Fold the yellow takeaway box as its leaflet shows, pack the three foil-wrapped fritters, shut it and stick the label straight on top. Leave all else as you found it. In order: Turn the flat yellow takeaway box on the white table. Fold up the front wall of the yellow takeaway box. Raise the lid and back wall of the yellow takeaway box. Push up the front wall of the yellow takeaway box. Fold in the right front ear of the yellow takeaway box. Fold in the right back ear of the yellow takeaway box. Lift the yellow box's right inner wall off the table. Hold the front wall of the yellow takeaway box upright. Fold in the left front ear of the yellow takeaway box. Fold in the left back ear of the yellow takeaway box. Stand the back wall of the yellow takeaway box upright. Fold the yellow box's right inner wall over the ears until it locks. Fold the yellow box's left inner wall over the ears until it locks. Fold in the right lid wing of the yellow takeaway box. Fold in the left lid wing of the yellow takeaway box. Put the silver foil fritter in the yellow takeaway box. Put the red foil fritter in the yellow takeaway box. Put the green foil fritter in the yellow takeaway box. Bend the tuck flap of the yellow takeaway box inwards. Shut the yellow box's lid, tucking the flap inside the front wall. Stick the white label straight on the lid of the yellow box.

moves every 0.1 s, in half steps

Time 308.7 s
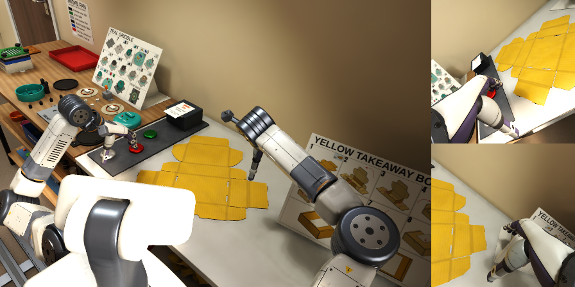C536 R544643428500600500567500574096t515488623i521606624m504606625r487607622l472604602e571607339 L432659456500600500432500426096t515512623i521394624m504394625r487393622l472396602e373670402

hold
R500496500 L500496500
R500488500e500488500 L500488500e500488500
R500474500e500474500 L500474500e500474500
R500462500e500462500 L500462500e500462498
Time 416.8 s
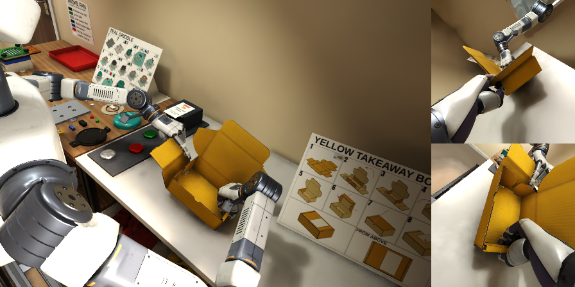C536 R520683419498600504442496581011t512534624i521556624m504564626r488568622l475568609e511646324 L477664466531593479423537551000t532417589i529388621m505461562r490462559l478462554e365625501

L484502556498512498500i500504501m501499501
Ri500500501l497501500 L486500556496512497500t499499496i500504501
L484500556496512497500t499499497m500499501
Ri500498499 L484500556496512497500t500500498i500504502
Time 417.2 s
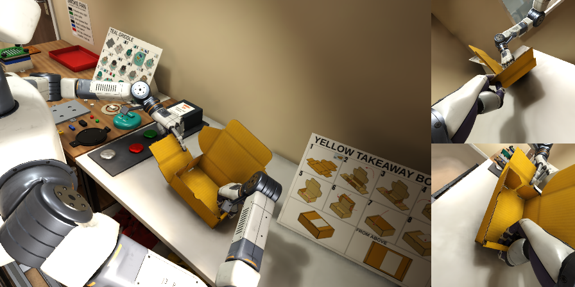C536 R520684419498600503442496582009t512536623i521558625m504564627r488567622l473569609e511646324 L474664477530592475428539557000t531418588i529389620m506460563r490462559l478462554e364625500

Rm501491497 L484500556498512498500t500500499
Ri500497499m501490496l500499500 L487500542498510498500i499504502
Rm501492496 L494500521t501501502
Ri500498499m500495497r500499500 Lt501503506i500499499
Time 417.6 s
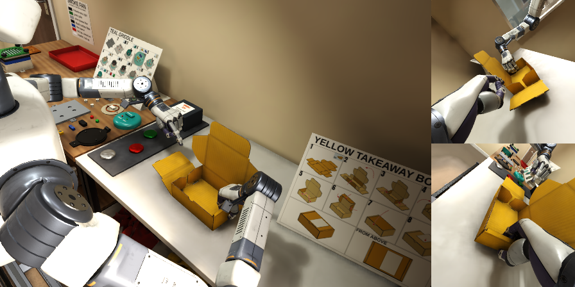C536 R521684418499600502443498582006t511537623i521557625m505559625r488565621l472568609e511646324 L472664484530591473432541561000t531419588i528393622m506460564r490462559l478462554e364626500

Rm500495498 Lt501503507i500498499
hold
Rr500499500 Lt501501502i500498500
Li500499500
L498500500
hold
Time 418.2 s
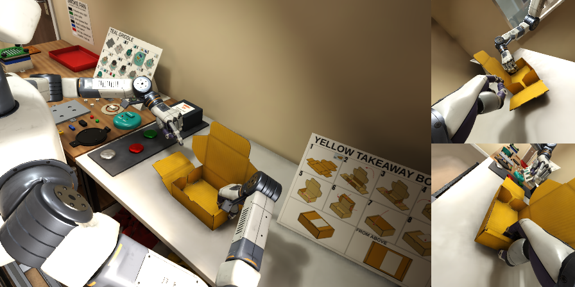C536 R521684418499600502443498582006t511537623i521557624m504559625r488564621l472568609e511646324 L472664484530591473432541561000t533422594i529390622m506460564r490462559l478462554e364626500

hold
L501500494500498500500
R497500504500504500500 L505502464502494502500
R494500507500510500500 L510502433502488502500
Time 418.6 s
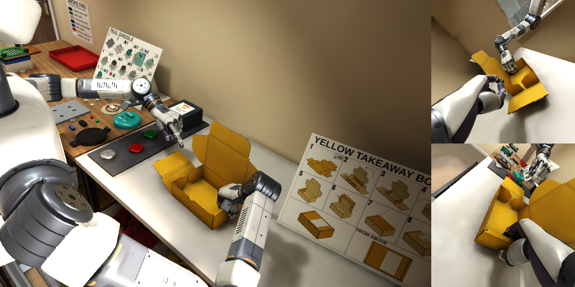C536 R521684419499600501444498583006t511537623i521557624m504559625r488564621l472568609e511646324 L473664479530592474430540559000t533422594i529390622m506460564r490462559l478462554e363626500

R492500509500512500500 L514502413504486503500e493490503
R492500509500512500500 L515502409504484503500e503488505
R492500511500510500500 L521502410503484505500
R494500511500512500500 L526502414503486505500
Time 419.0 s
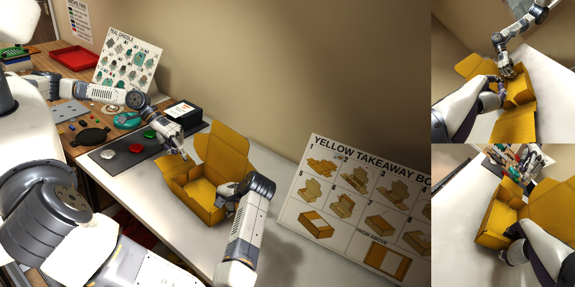C536 R519684421499600501451498587006t511536623i521556624m504559625r488564621l472568609e510647324 L477665461530593480423536552000t533422594i529390622m506460564r490462559l478462554e364624500

R494500511500512500500 L534502415503486507500
R494500509500510500500 L538504416503486507500
R497500505502506500500 L538504416505486507500
L536504424505486507500
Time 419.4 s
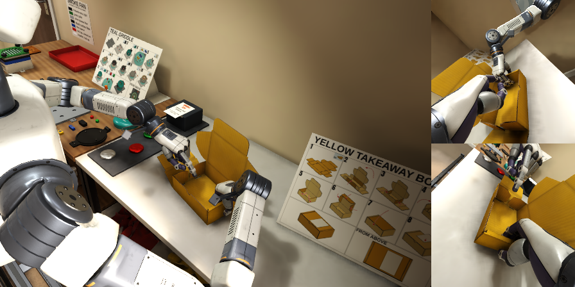C536 R518684422499600502456498590006t511536623i521556624m504559625r488564621l472568609e510648324 L484665444527595485416531546000t533422594i529390622m506460564r490462559l478462554e376629500

L524502452503490505500
hold
hold
hold
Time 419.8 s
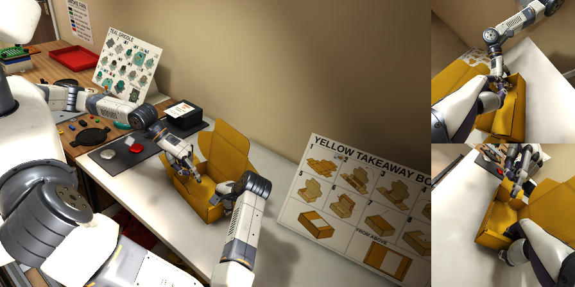C536 R518684422499600502456497590006t511536623i521556624m504559625r488564621l472568609e509648324 L486666440526596487415529543000t533422594i529390622m506460564r490462559l478462554e382633498

hold
hold
R498500500
hold
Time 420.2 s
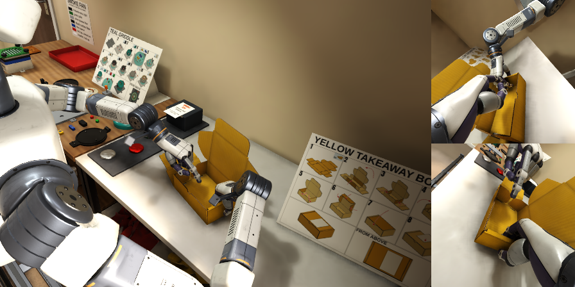C536 R518684422499600502456497590006t511536623i521556624m504559625r488564621l472568609e509648324 L486666440526596487415529543000t533422594i529390622m506460564r490462559l478462554e381633498

hold
hold
hold
L515502468501488504500
L527502440502476509500
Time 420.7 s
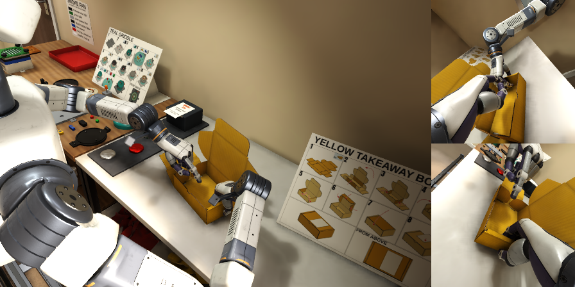C536 R518684422499600502456498590006t511536623i521556624m504559625r488564621l472568609e509648324 L486666439525596488413528541000t533422594i529390622m506460564r490462559l478462554e383635497

L528500434502468511500
R502500498 L520500451502464511500
L512502462502464511500
L507500465502464511500
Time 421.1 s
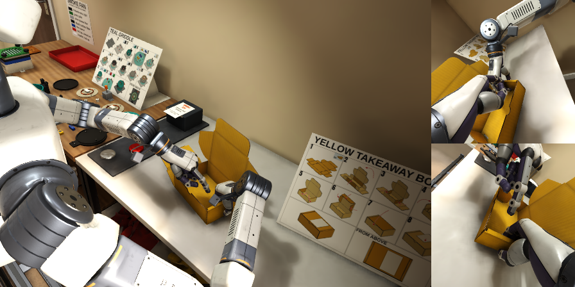C536 R518684422499600502456498590006t511536623i521556624m504559625r488564621l472568609e509648324 L491666428520598494404521519000t533422594i529390622m506460564r490462559l478462554e396645488

L507500465501466513500
L507502465501466513500
L509504465501466513500
L507504467502466511500
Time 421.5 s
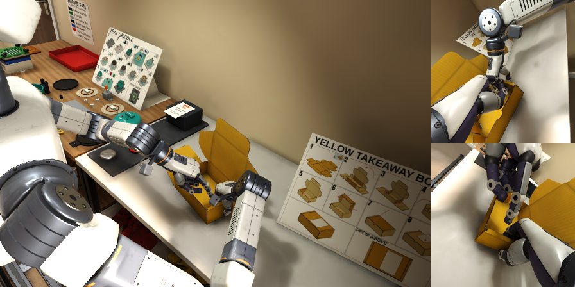C536 R518684422499600502456498590006t511536623i521556624m504559625r488564621l472568609e509648324 L492667421512599499401512495000t533422594i529390622m506460564r490462559l478462554e408651478

L506516473502472509500
L504530480503480507500
L502534492501490504500
L500526498e496504499
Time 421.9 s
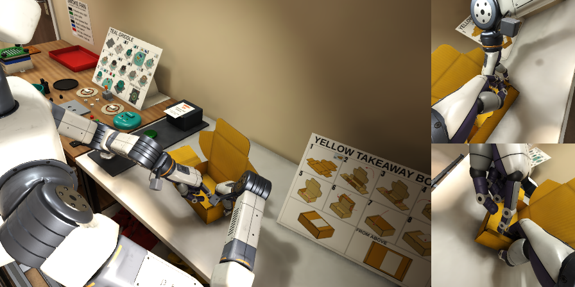C536 R518684422499600502456497590006t511536623i521556624m504559625r488564621l472568609e509648324 L493671417507600501402507480000t533422594i529390622m506460564r490462559l478462554e414655471

L498522502
L498518502
L498522502
R500500500 L499526504
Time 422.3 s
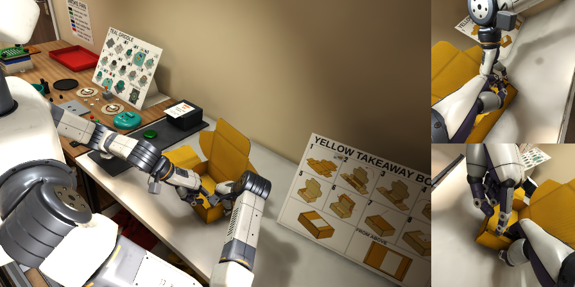C536 R518684422499600502456498590006t510536623i521556624m504558625r488564621l472568609e509648324 L492674417510600501402510480000t533422594i529387620m506460564r490462559l478462554e412655471

Rt501505499i500498500r500499500 L499530506i500504501
L498532508i499505502
R502500502498500500500 L498534508
Rt502507498i500498499m500496498r500499500 L498536508i497509504
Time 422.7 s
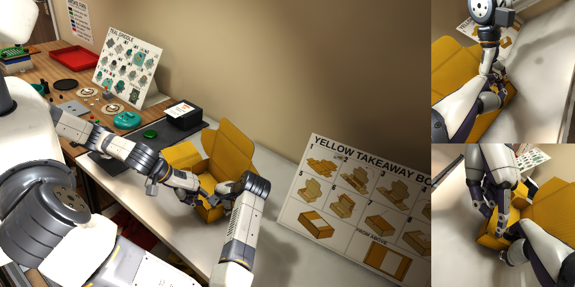C536 R517684422499600502456498590006t510535624i521555624m504558625r488563621l472568609e509648324 L492675417513599501403513481000t533422594i532383618m506460564r490462559l478462554e409656472

L500534508i496511505
Li495512505
Rr500499500 Li494514506
Li493515507
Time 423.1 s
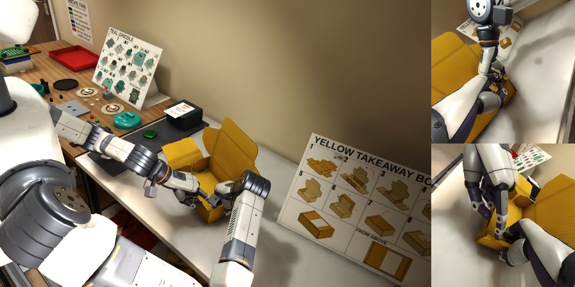C536 R517684422499600502456498590006t509535624i521555624m504557624r488562621l472568609e510648324 L492676417514599500403514482000t533422594i533381617m506460564r490462559l478462554e408657472

Li493517507
Rr500499500 Li492518507
Li492518507
Li492520507
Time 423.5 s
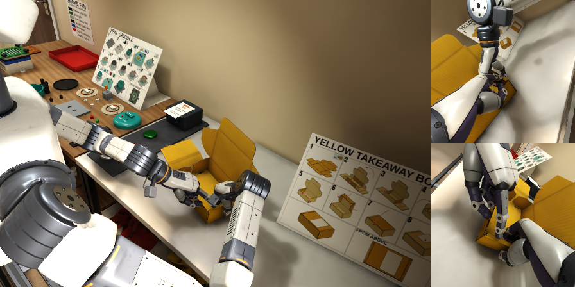C536 R517684422499600502456498590005t509535624i521555624m504557624r488561621l472568609e510648324 L492676417515599500403515482000t533422594i531383618m506460564r490462559l478462554e408657472

Rt502505499m500497499 Li493521507
Rt501502500i500499500m500499500 Li494520506
R501502504t500499500i500501500m500501500r500501500l500501500 Li494523507
R501502506t500497500i500503500m500503500r500504500l500504500 Li495521506
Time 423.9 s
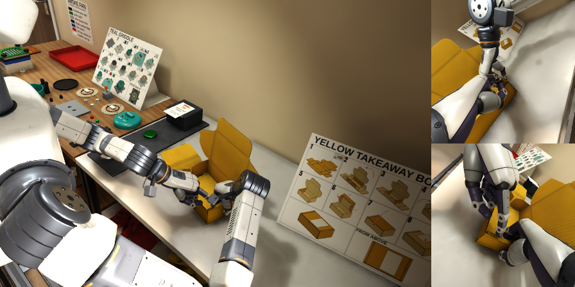C536 R517684422499600502456498590007t509534624i521555624m504558625r488561622l472568609e510648324 L492676417515599500403515481000t533422594i527385619m506460564r490462559l478462554e408657472

Rt500495500i500505500m500505500r500506500l500506500 Li496521506
R503500505t504490500i500511501m500510500r500507500l500507500 Li497522506
R504494503t505491500i500510501r500505500l500502500 Li498522506
R504470503t505495500i500508501m500506500l500498500
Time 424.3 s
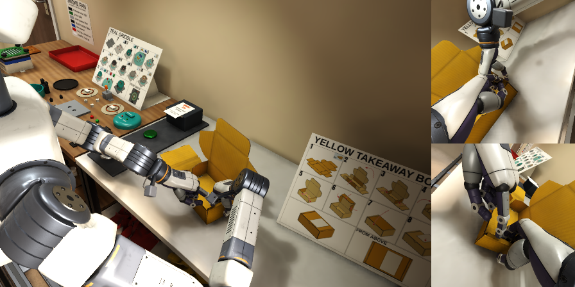C536 R517683423499600502456498590025t512525624i521565625m504567625r488568622l473575609e510648325 L492675417516599501403515481000t533422594i527386619m506460564r490462559l478462554e408657472

R506444501 L499530506i498523507
R506428501 L501508506502500521500
R504432501 L503484505502504519500i498524507
R504458501 L501464506501508515500i498524506
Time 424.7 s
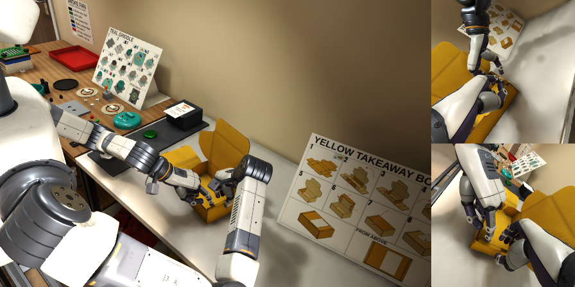C536 R517670423499600502456498590029t514524624i521568625m504569625r488569622l473572609e513644325 L493673418512599501402512482000t533422594i527395623m506460564r490462559l478462554e410655472

R502482500i500501500 L494454511500512510500i499515503
L482456535500518500500i502488497e480466545
R498500502 L468472557499526494500i503482496
L461484571500530490500i503484496
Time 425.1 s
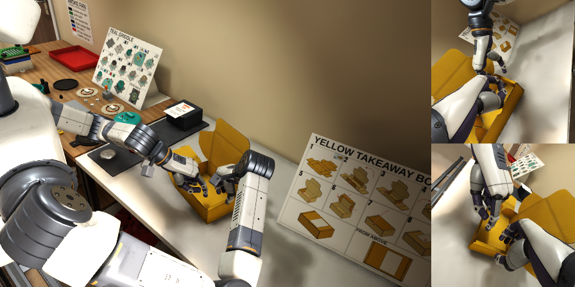C536 R517668423499600502456498590030t514524624i521569625m504569625r488569622l473572609e514643326 L489666424511599500401511494000t533422594i527398624m506460564r490462559l478462554e407650480

L458488575500532488500i501492497
L458488573500532488500
L462490566498530489500
L475492542498518491500
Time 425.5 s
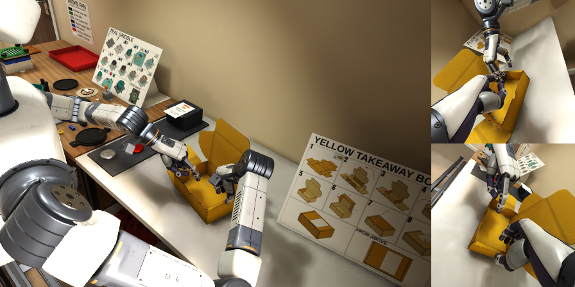C536 R517668423499600502456498590030t514524624i521569625m504569625r488569622l473572609e514643326 L481663438519598497403519516000t533422594i528390621m506460564r490462559l478462554e385640493

L490498516499506496500
hold
hold
hold
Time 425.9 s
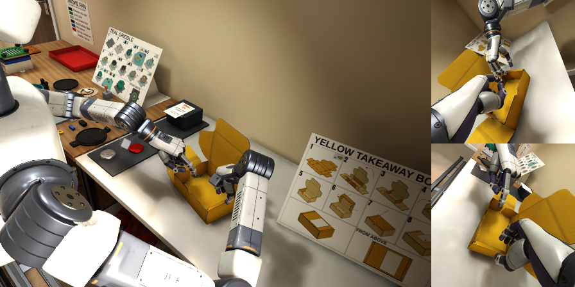C536 R517668423499600501456498590030t514524624i521569625m504569625r488569622l473572609e514643326 L480663440521598496404521519000t533422594i528390621m506460564r490462559l478462554e381639495

hold
hold
R500500502
hold
